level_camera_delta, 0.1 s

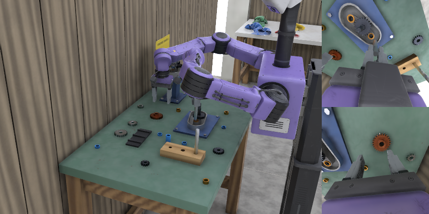R 20 713 1637, 1 100 0, -96 1 28, 61. L 171 665 1500, 11 99 3, 31 -1 -95, 14. Base. Camera 807, 1 42 91, 100 -2 0

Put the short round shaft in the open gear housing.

R499501500500500501500 L506505518501500500496
